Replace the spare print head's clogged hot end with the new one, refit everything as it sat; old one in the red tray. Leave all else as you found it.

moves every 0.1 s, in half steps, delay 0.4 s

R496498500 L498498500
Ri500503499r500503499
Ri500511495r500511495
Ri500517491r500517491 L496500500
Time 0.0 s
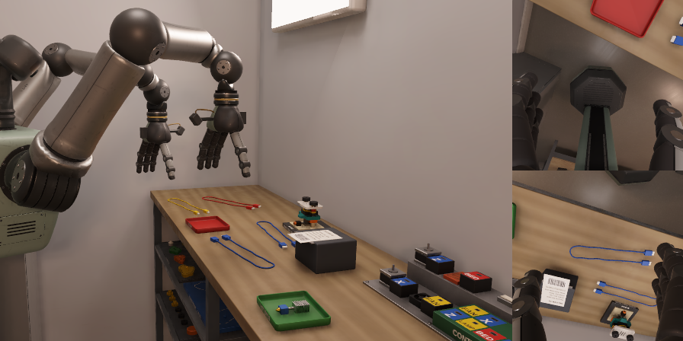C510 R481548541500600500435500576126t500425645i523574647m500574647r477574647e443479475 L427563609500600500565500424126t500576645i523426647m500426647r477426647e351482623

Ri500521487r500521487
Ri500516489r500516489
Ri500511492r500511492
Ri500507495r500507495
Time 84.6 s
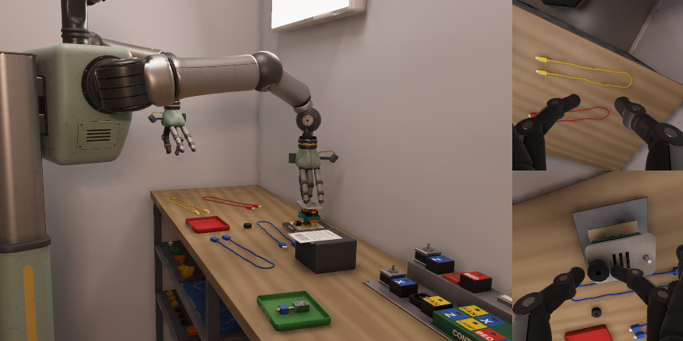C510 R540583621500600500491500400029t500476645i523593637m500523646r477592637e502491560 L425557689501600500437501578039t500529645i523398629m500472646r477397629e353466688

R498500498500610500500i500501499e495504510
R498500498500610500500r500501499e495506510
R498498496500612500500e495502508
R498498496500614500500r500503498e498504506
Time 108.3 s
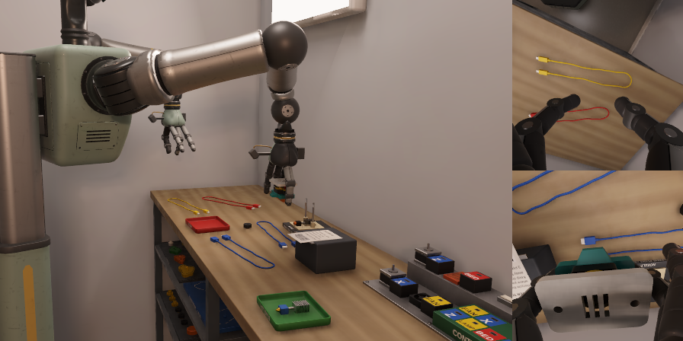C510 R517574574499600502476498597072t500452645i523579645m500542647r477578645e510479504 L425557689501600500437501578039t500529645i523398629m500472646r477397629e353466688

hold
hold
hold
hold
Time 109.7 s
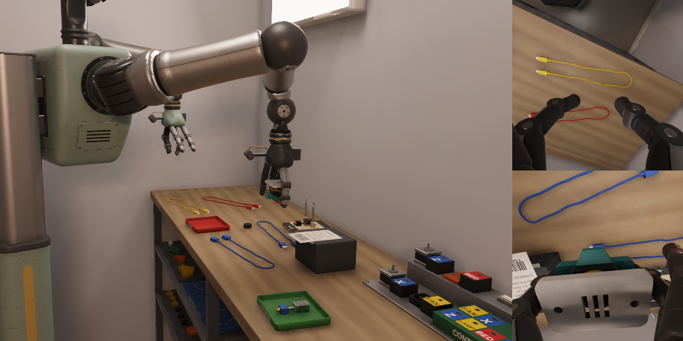C510 R515574572499600502476498597072t500452645i523579645m500542647r477578645e510480501 L426557689501600500437501578039t500529645i523398629m500472646r477397629e353466688

R505500484502500500500 B487448436
B487446434
B487448437
B489456445
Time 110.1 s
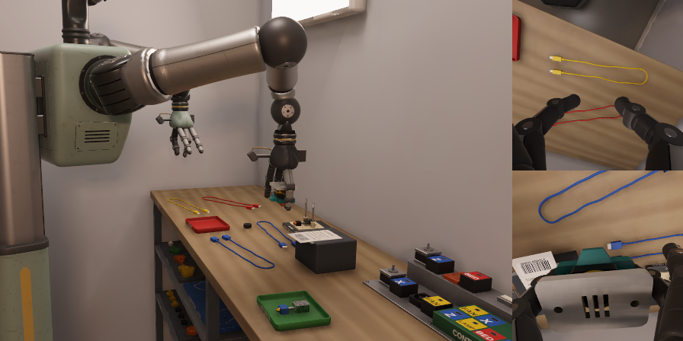C510 R520573552499600501484499599072t500452645i523579645m500542647r477578645e509480474 L441557677501600499444502583039t500529645i523398629m500472646r477397629e374466678

R493496508 L493502508500500500500 B492467458
L493502512 B495480473
hold
hold
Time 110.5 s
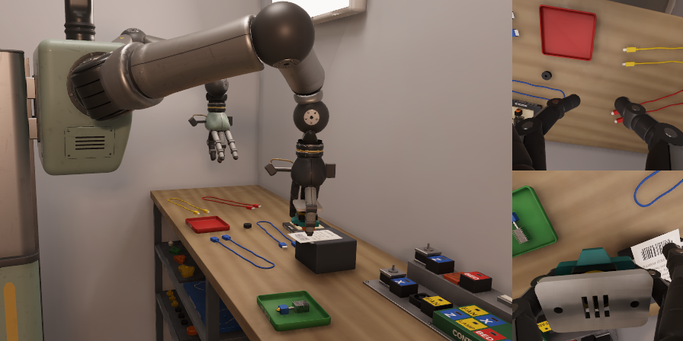C510 R527574500499600502503498600072t500452645i523579645m500542647r477578645e501480430 L474556637500600500461500592039t500529645i523398629m500472646r477397629e406466655

hold
hold
hold
hold
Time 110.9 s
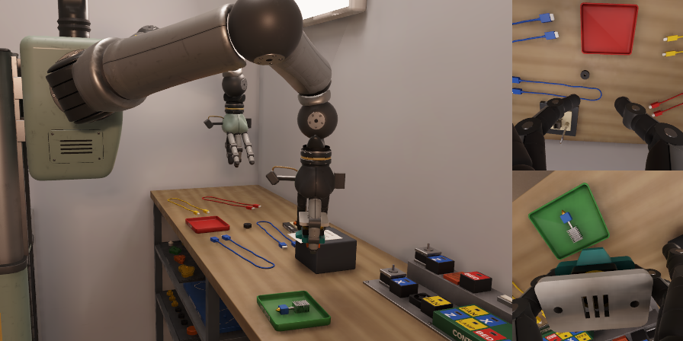C510 R527574484500600502510498599072t500452645i523579645m500542647r477578645e498479420 L482556625500600500467500595039t500529645i523398629m500472646r477397629e414466649

hold
hold
hold
hold
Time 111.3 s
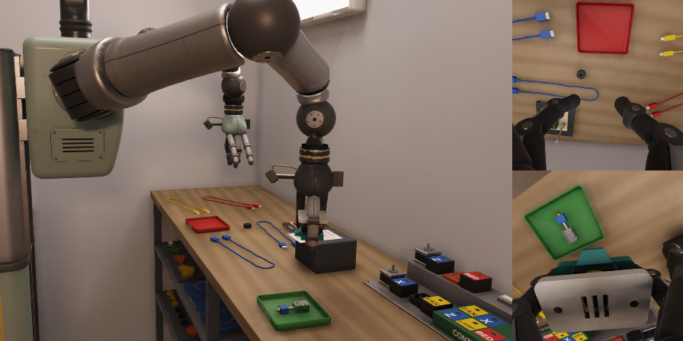C510 R526574485500600502510498600072t500452645i523579645m500542647r477578645e498480420 L482557626500600500467500594039t500529645i523398629m500472646r477397629e414466649

L508502497
L523506492
L543514485500502500500
L562520480500504500500
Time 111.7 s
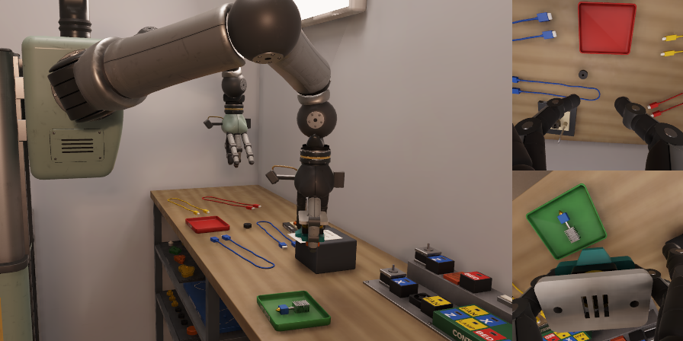C510 R527574485500600502510498600072t500452645i523579645m500542647r477578645e498480420 L482557626500600500467500594039t500529645i523398629m500472646r477397629e414466649

L580528475500506500500
L594534472
L602536471500504498500e599520437
L600534471502506498500e595522428
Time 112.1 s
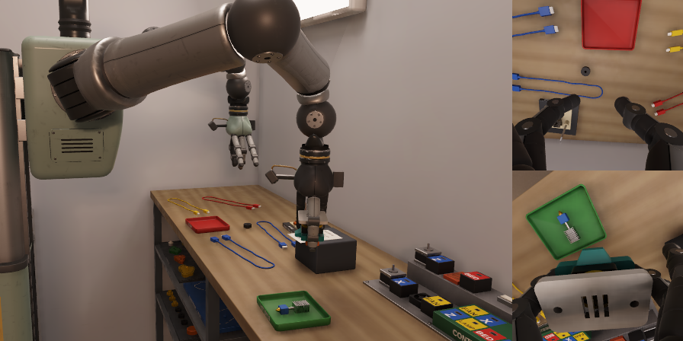C510 R526574485500600502510498600072t500452645i523579645m500542647r477578645e498480420 L489559624500600500468500595039t500529645i523398629m500472646r477397629e423467645

L592530474502506498500e585528428
L582532476500504498500
L569538481500504498500
L555546486500504498500
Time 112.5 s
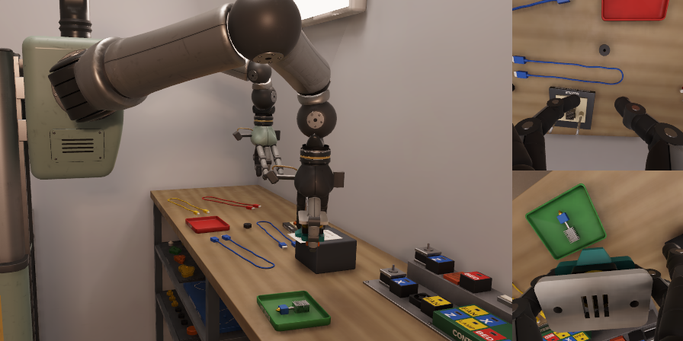C510 R527574485500600502510498600072t500452645i523579645m500542647r477578645e498480420 L510567618499600500472500596039t500529645i523398629m500472646r477397629e444471632

L539558491e543564461
L522560496
L508550499
L500534500
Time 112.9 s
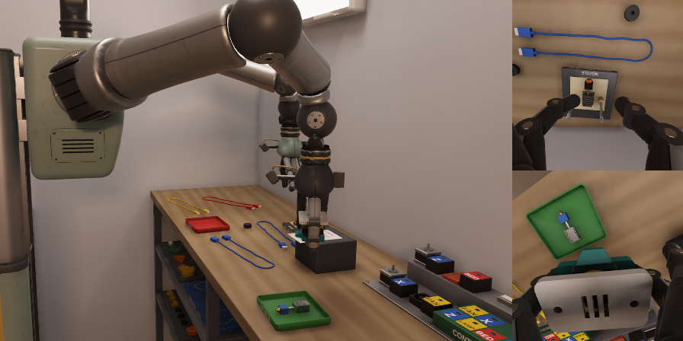C510 R527574485500600502510498600072t500452645i523579645m500542647r477578645e498480420 L528575613499600500475500597039t500529645i523398629m500472646r477397629e458479618

L496516502
hold
hold
hold
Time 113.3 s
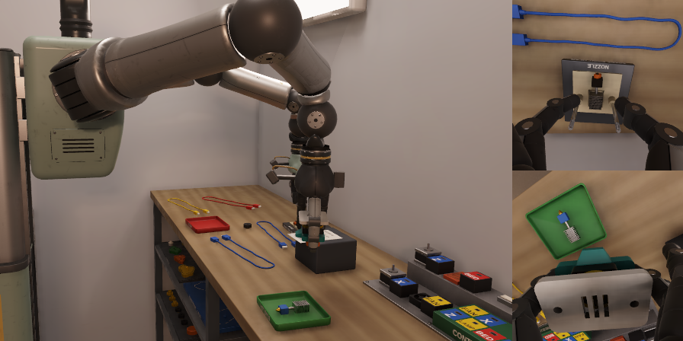C510 R527574485500600502510498600072t500452645i523579645m500542647r477578645e498480420 L533587611499600500475500597039t500529645i523398629m500472646r477397629e462488615

hold
hold
L494498502
hold
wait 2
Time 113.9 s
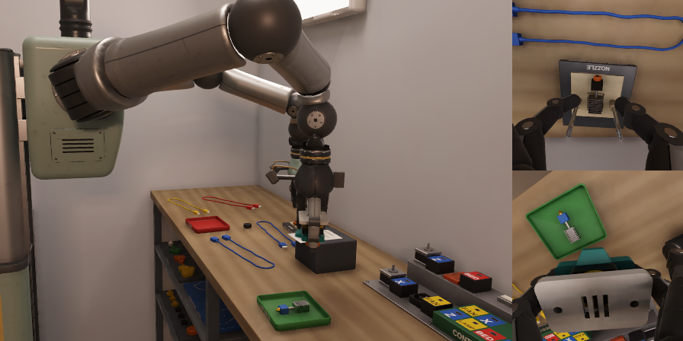C510 R527574485500600502510498600072t500452645i523579645m500542647r477578645e498480420 L533588611500600500475500597039t500529645i523398629m500472646r477397629e462489615

L496512498t500496500m500503500
L496526498m500505500
L496536498500498500500t500499500m500501500
L498538500t500496499i500502502m500506499r500502502
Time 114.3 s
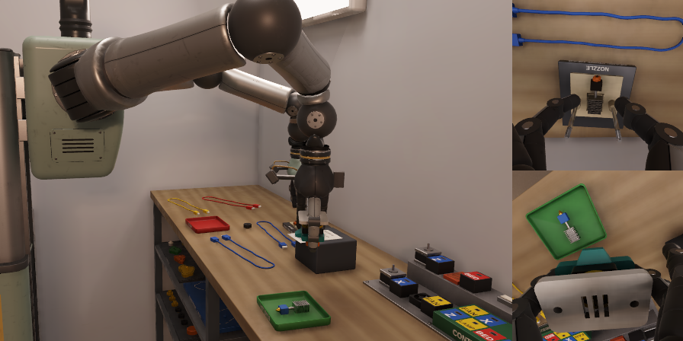C510 R527574485500600502510498600072t500452645i523579645m500542647r477578645e498480420 L533588612500600500475500597039t500529645i523398629m500472646r477397629e461489616

L496534500t500498500i500499500m500501500r500500501
L496526500t500495500m500504500
L496516500t500493500m500506500
Lt500495500m500509500
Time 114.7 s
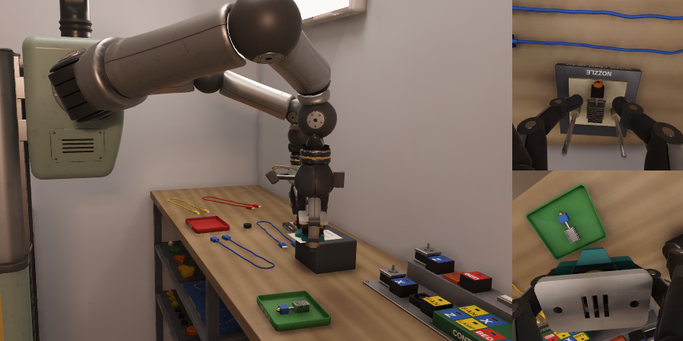C510 R527574485500600502510498600072t500452645i523579645m500542647r477578645e498480420 L533596611500600500475500597033t500526645i523398629m500476646r477398629e463494615

Lt500495500m500504500r500499499
Lt500495500i500499499m500504500
Lm500503500
Lt500497499i500500499m500506498r500499499
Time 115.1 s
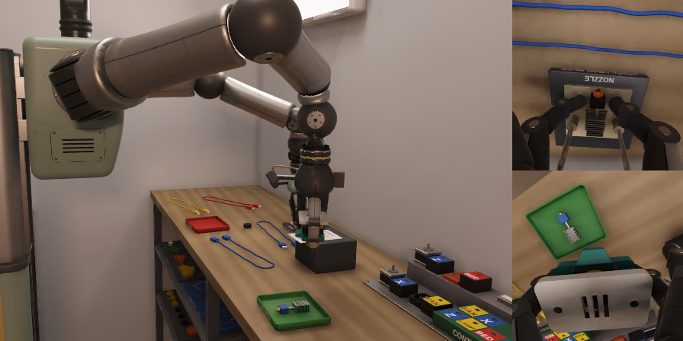C510 R527574485500600502510498600072t500452645i523579645m500542647r477578645e498480420 L533600611500600500475500597020t500520645i523398630m500482646r477399630e463496614

Lt500494497i500502502m500512495r500502502
Lt500491496i500505504m500516493r500505504
L496496500i500506505m500514494r500507506
L496484500t500490496i500507505m500515494r500507506
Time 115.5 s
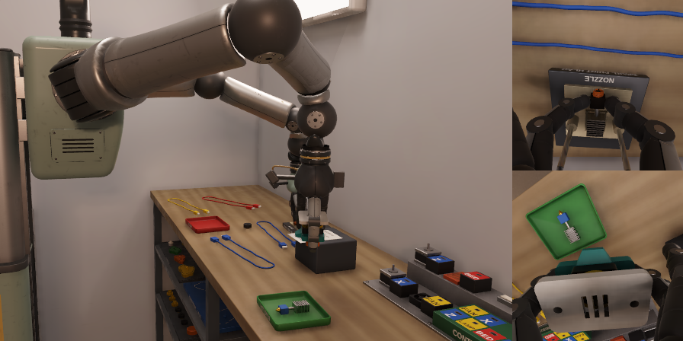C510 R527574485500600502510498600072t500452645i523579645m500542647r477578645e498480420 L533599611500600500475500597015t500517645i523399631m500485647r477399631e463496614

R498498500498500500500 L496468500i500507505r500507505
L498446500
R496496502 L496428500i500506503
L492422501500498500500
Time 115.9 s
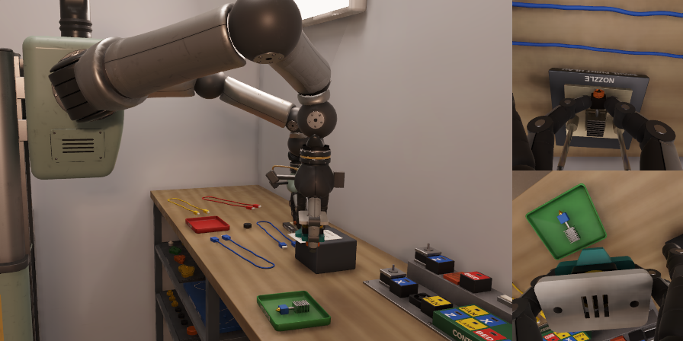C510 R527574485500600502510498600072t500452645i523579645m500542647r477578645e498480420 L532598611500600500475500597013t500517644i523406636m500486646r477405636e463495615

L486426503500494500500i500505503
L472440502500482500500t500491497i500506503r500497498
L452454505500468500500
L429476507500452500500
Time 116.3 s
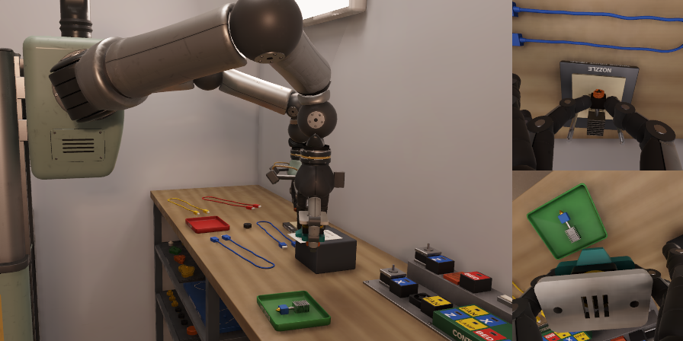C510 R527574485500600501510499600072t500452645i523579645m500542647r477578645e498479420 L532585611500600500474500597013t500517644i523414641m500486646r477414642e461487617

L413490510500440500500i500504502e441488568
L395498511498428502500e431490571
L381498510498418502500e419494575
L375498511500412500500e413492568
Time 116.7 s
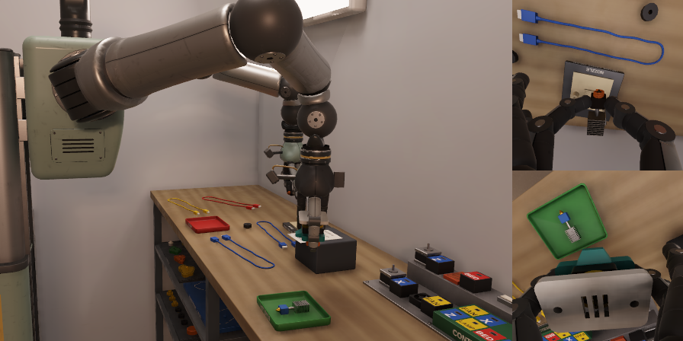C510 R527574485500600501510499600072t500452645i523579645m500542647r477578645e498479420 L523575612500600500453500588013t500517644i523419644m500486646r477414642e453481627

L373500511500410500500e412494560
L377500508498414502500e414502552
L381500508498416502500e413498544
L395502509500426502500e423504535
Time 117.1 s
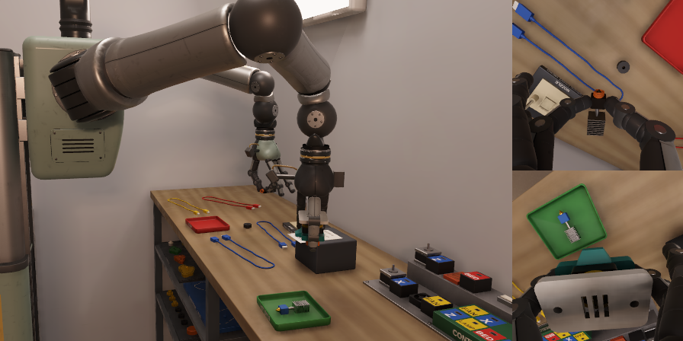C510 R527574485500600501510499600072t500452645i523579645m500542647r477578645e498480420 L499575614501600501412500547013t500517644i523422645m500486646r477413642e434479643

L413506506500438502500e436512528
L434524503500452502500
L454542503500466502500
L474558502500482502500
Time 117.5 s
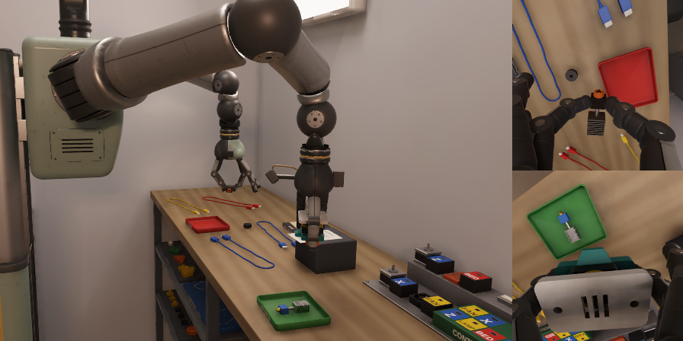C510 R526573485500600501510499600072t500452645i523579645m500542647r477578645e498479420 L475575617501600500401501489013t500517644i523422645m500486646r477413642e415479653

L488564501
L496550500
L498534498
L498518498
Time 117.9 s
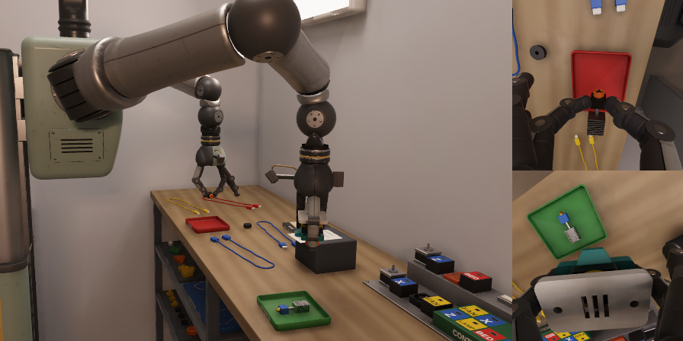C510 R526573485500600501510499600072t500452645i523579645m500542647r477578645e498479421 L464584617500600500407500463013t500517644i523422645m500486646r477413642e409485657

hold
hold
hold
hold
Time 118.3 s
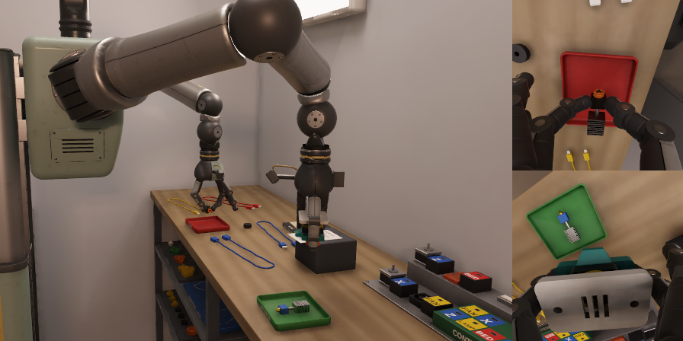C510 R527574485500600501510499600072t500452645i523579645m500542647r477578645e498479421 L464592617500600500407500463013t500517644i523422645m500486646r477413641e410489657

hold
L500498498
L500498498500498498500
hold
L496498500500500500500
hold
L498506500
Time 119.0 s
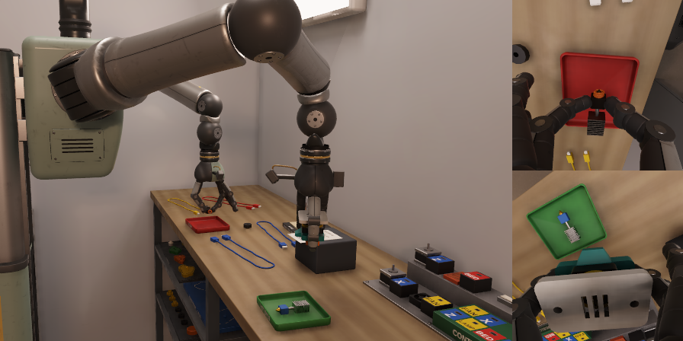C510 R527574485500600501510499600072t500452645i523579645m500542647r477578645e498479421 L464592617500600500407500463013t500517644i523422645m500486646r477413641e410489657

L498518502
L496532502
L498540502
L498540500t500495498m500507497r500499499e512530499
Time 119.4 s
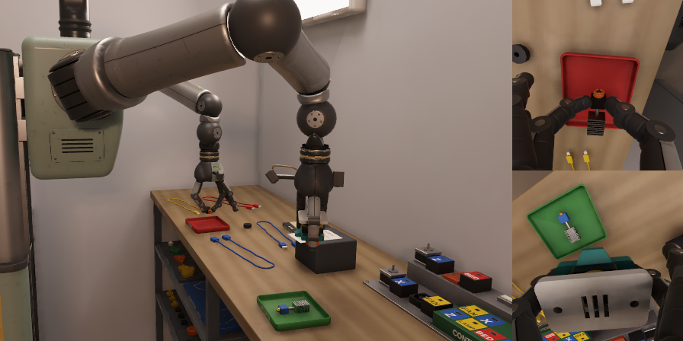C510 R526574485500600501510499600072t500452645i523579645m500542647r477578645e498479421 L464593617500600500407500463013t500517644i523422645m500486646r477413641e410489657

L498532500t500501500m500501500r500499500
L496520500m500499500
Lt500501500r500499499
Lt500501500m500499500
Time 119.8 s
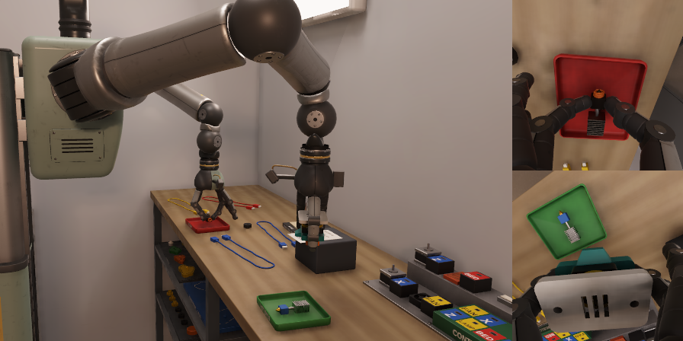C510 R527573485500600501510499600072t500452645i523579645m500542647r477578645e498479421 L464601618500600500407500463013t500517644i523422645m500486646r477413642e412494657

Lt500501500m500499500
Lt500505500i500498499m500495500r500498499
Lt500506500i500487493m500494500r500492495
Li500484491r500489492
Li500485491r500492494
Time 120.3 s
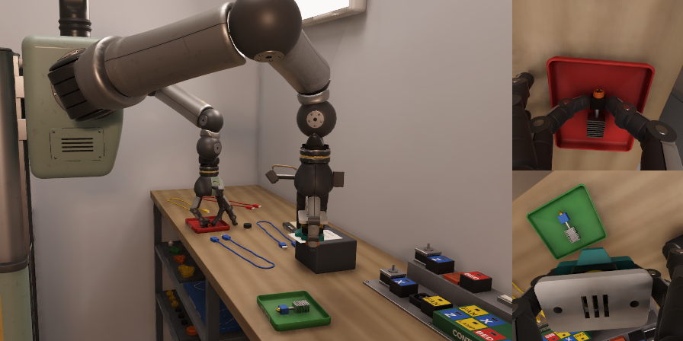C510 R526574485500600501510499600072t500452645i523579645m500542647r477578645e498479421 L464604618500600500407500463017t500519645i523422645m500484646r477413641e412495657

L498496498t500501500i500488491r500493495
L498482498i500491492m500499500r500494495
L498462500i500493494
L498436500r500497497
